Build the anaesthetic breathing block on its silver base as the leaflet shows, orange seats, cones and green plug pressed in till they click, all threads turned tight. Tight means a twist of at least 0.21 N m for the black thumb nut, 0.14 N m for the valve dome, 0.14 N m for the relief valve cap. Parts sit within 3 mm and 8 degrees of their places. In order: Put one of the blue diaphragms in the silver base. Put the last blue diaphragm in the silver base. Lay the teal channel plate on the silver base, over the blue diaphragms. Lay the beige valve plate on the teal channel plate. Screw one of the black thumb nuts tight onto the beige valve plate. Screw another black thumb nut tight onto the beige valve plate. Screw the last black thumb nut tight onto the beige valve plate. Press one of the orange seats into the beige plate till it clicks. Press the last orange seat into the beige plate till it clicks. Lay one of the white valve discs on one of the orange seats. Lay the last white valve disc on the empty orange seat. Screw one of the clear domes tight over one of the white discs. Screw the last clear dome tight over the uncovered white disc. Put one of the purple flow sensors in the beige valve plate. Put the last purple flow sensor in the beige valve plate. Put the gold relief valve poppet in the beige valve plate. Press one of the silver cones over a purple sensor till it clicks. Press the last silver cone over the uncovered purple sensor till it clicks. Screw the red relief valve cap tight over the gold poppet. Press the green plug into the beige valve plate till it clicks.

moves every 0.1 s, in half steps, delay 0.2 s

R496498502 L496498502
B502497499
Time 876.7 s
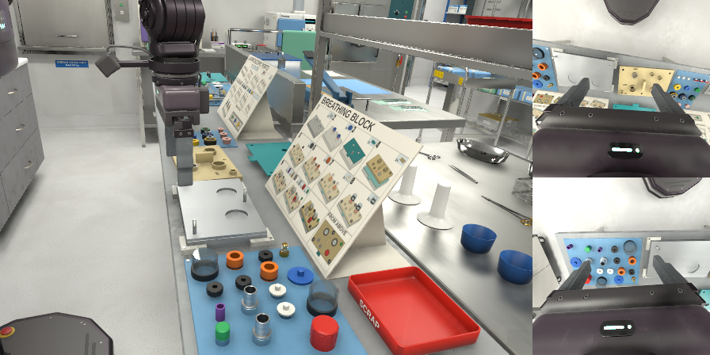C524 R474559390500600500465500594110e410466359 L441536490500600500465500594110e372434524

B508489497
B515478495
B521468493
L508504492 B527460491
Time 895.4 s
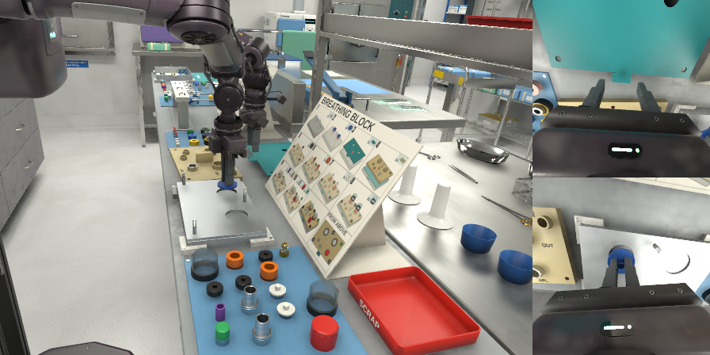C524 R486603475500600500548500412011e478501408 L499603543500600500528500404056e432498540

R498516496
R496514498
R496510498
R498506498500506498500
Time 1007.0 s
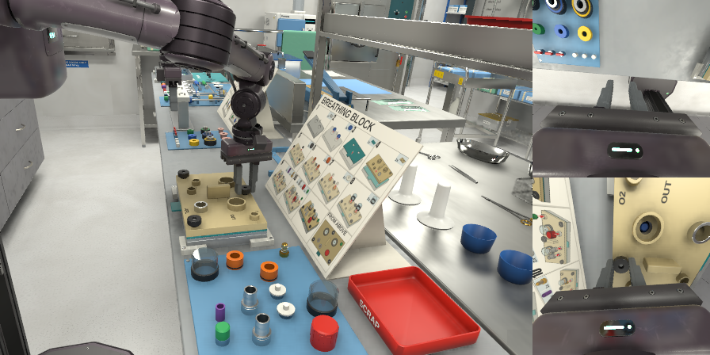C524 R497603463500600500406500467025e481509395 L436577550500600500528500404027e366493564

R498498496500614500500e500496508
R498498496500614500500
R498498496500614500500e498504504
R498498496500606500510
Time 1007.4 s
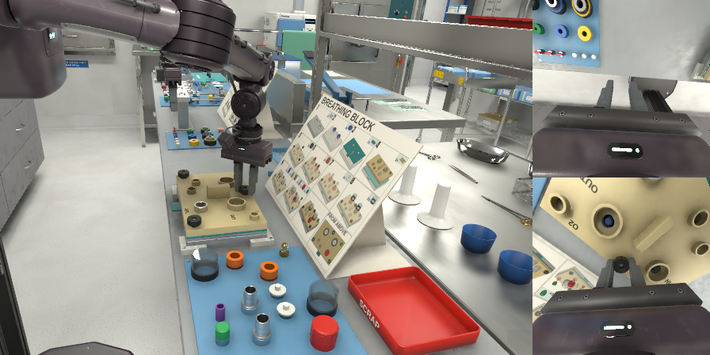C524 R497603463500600500414500551025e481509395 L436577550500600500528500404027e366493564

R498498496500564500500
R496498496500522500500
Re500494508
R498498498
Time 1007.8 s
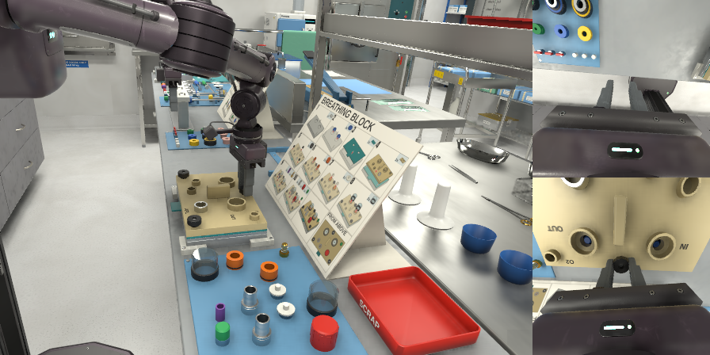C524 R497603463500600500460500592026e480511395 L436577550500600500528500404027e366493564

hold
R500500498500492500500
R498498498500450500500
R498498498500408500500
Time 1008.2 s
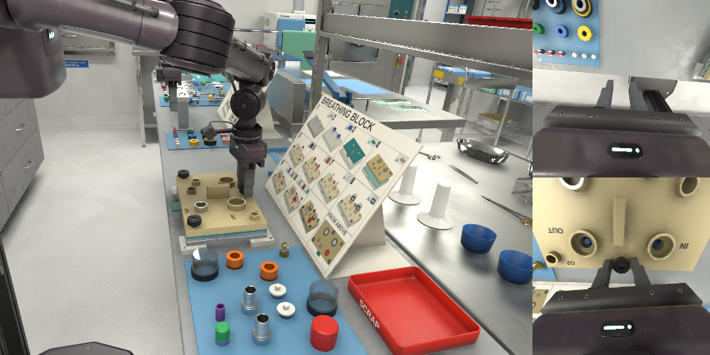C524 R497603463500600500459500591035e480511395 L436577550500600500528500404027e366493564

R498498496500390500500
R498498498500386500500e501468516
R498498498500386500500
R498498496500386500500
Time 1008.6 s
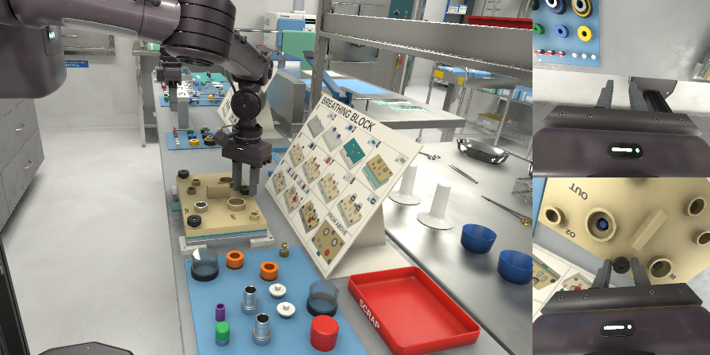C524 R497603463500600500411500545035e481507396 L436577550500600500528500404027e366493564

R498498496500386500500
R498498498502386500500e499468518
R500498498502388500500
R500498496500388500500
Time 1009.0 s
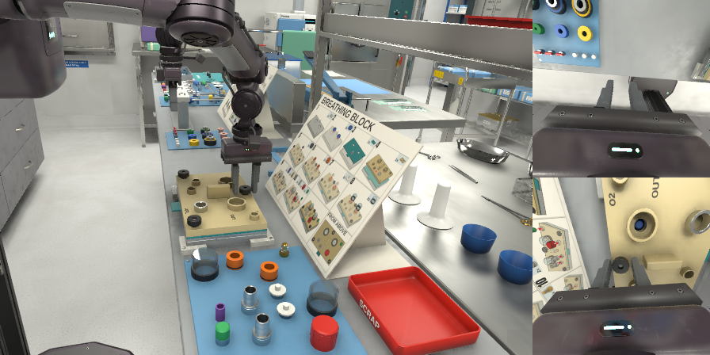C524 R497603463500600500409500459035e481501399 L436577550500600500528500404027e366493564

R498498496500388500500e493464524
R498498498500386500500
R498498498500386500500e497486512
R498498496502388500500e500504500
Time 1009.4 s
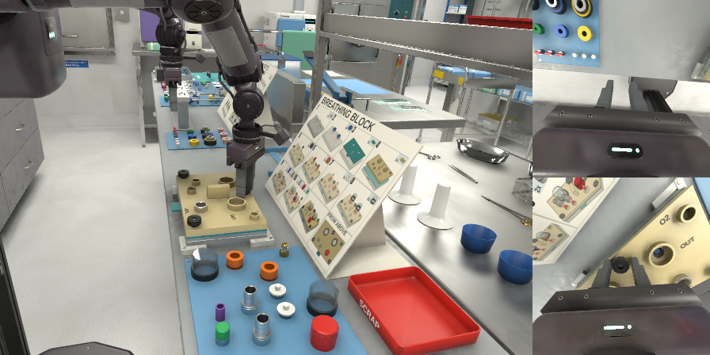C524 R497603463500600499473499404035e480492402 L436577550500600500528500404027e366493564

R500498496502386500500e500506500
R500498496500386500500e500506502
R498498498500388500500e498506506
R498498498500388500500e498500506
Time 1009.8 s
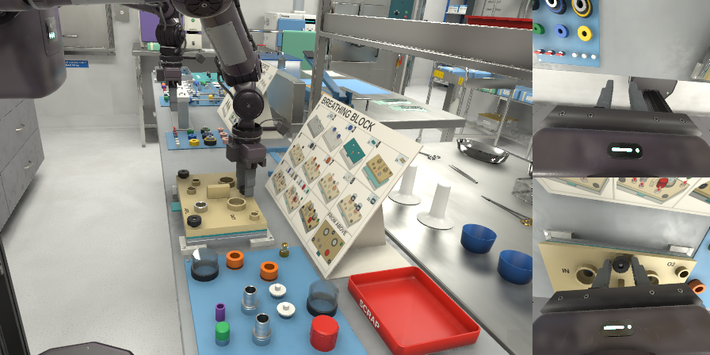C524 R497603463500600500557500418035e480490403 L436577550500600500528500404027e366493564

R498498498500386500500e498500506
R498500498502386500500e500500502
R498500498502386500500e500504502
R500500496500394500465e498502506
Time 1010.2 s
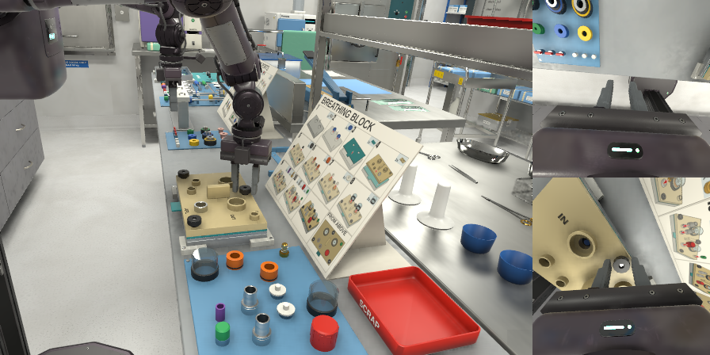C524 R497603463500600500600500491035e480490404 L436577550500600500528500404027e366493564

R500498496500436500500
R498496498500478500500
hold
hold
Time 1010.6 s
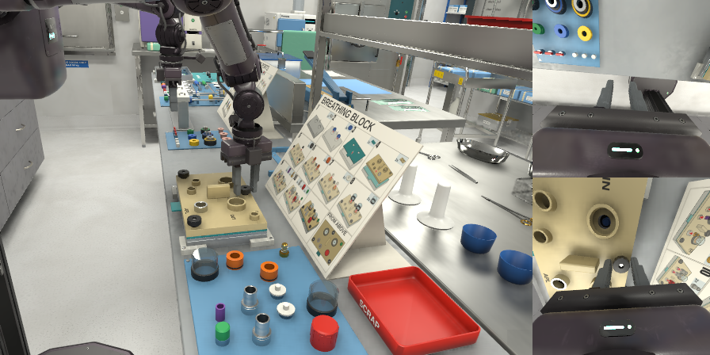C524 R497603463500600500587500550027e480490404 L436577550500600500528500404027e366493564

hold
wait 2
R496498498500548500500
R496500498500598500500
R498500498500614500500
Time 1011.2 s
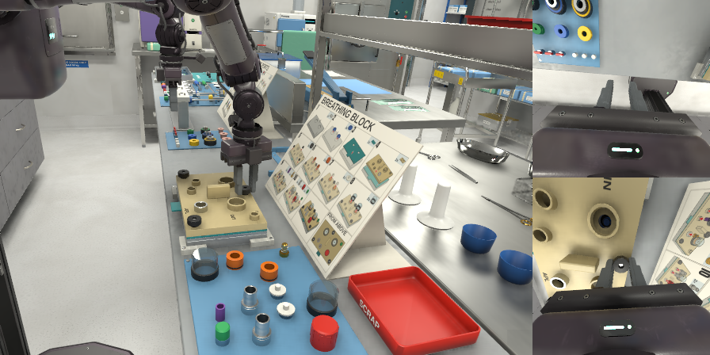C524 R497603463500600500589500546026e479489404 L436577550500600500528500404027e366493564

R498500496500614500500
R498500496502614500500
R498500496502616500500
R498500498500616500500
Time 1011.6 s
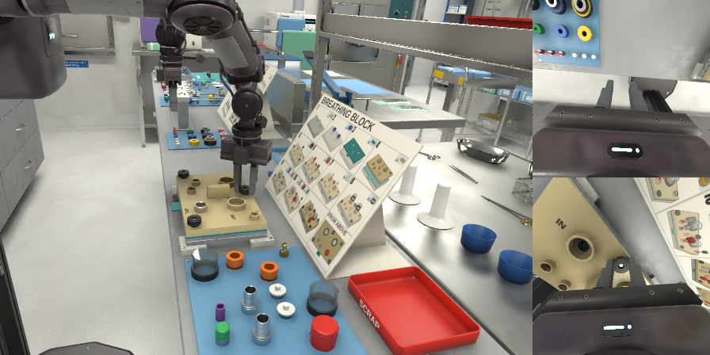C524 R497603463500600499593500463025e481497400 L436577550500600500528500404027e366493564

R498500498500614500500
R498500498500612500500
R498500496500614500500
R498500496500614500500
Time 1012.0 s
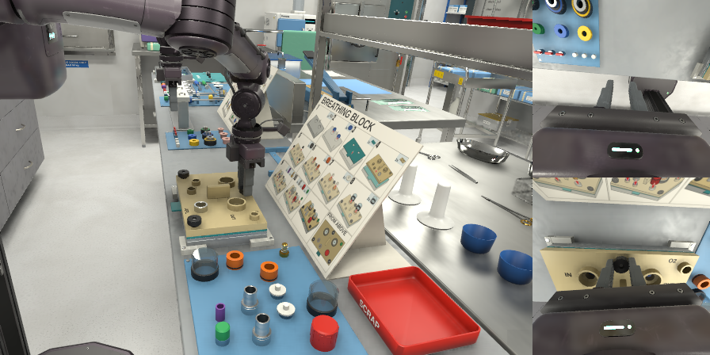C524 R497603463500600500540500408025e481504397 L436577550500600500528500404027e366493564

R498500496500614500500e496516502
R498500496500614500500e498504504
R498500496500612500500e500496508
R498500496500614500500
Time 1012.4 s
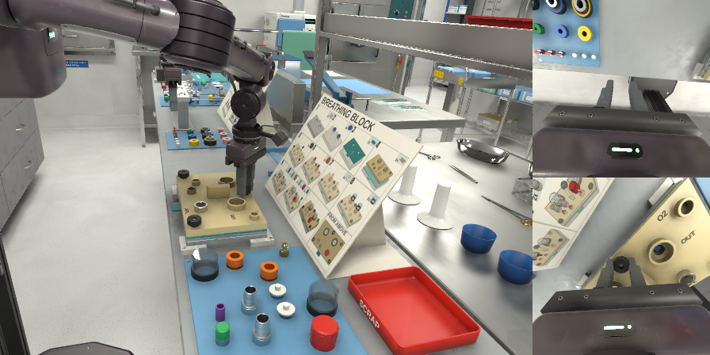C524 R497603463500600500446500416025e480510395 L436577550500600500528500404027e366493564

R498500496500614500500e498504504
R498500496500614500500e498498506
R498500496500614500500e498502506
R498500496500614500500e498502504
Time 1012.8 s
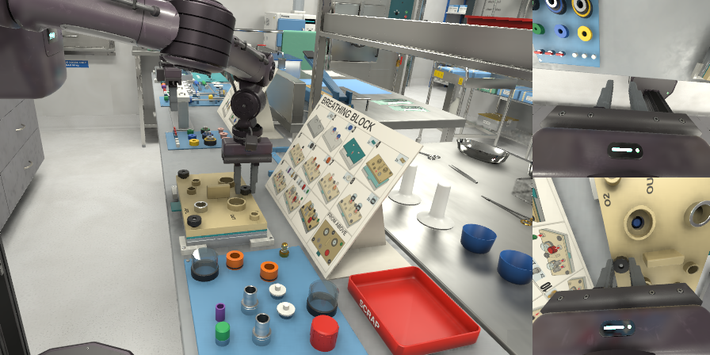C524 R497603463500600500401500488025e480510395 L436577550500600500528500404027e366493564

R498500496500612500500e498506504
R498500496500612500500e498502504
R498500496500606500510
R498500496500566500500e498506504
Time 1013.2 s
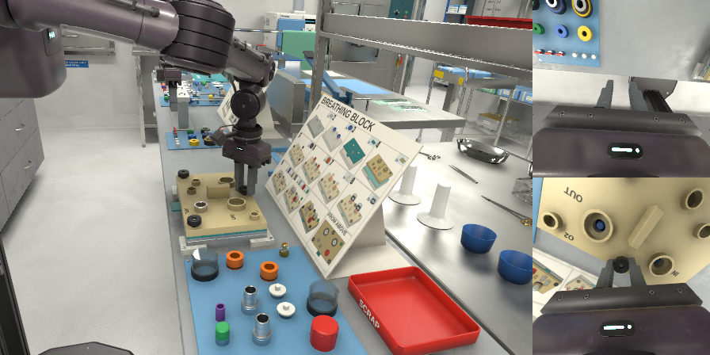C524 R497603463500600500427500569025e480511395 L436577550500600500528500404027e366493564

R498500496500522500500
hold
R498496498500492500500
R498496498500450500500
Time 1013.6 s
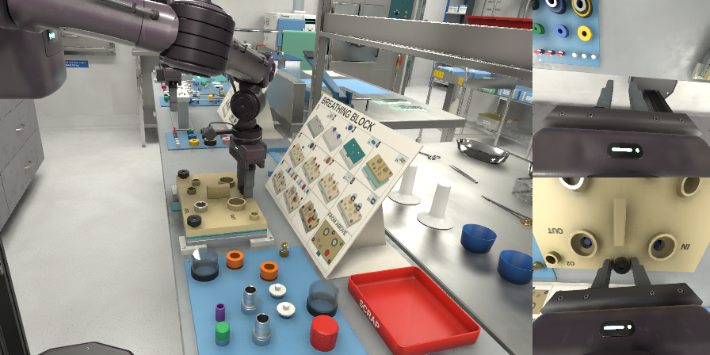C524 R497604463500600500460500592035e480511395 L436577550500600500528500404027e366493564

R498498498502406500500
R498498500502388500500
R500498498500386500500e501468518
R498498496500386500500
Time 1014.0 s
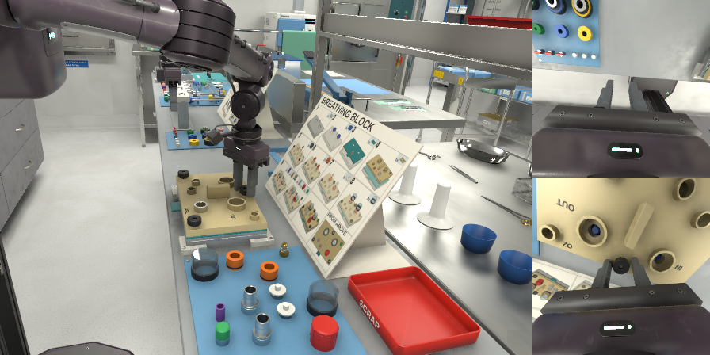C524 R497603463500600500422500563035e481509395 L436577550500600500528500404027e366493564

R498498498500386500500
R498498496500386500500
R500498498500386500500e497468522
R498498498500386500500
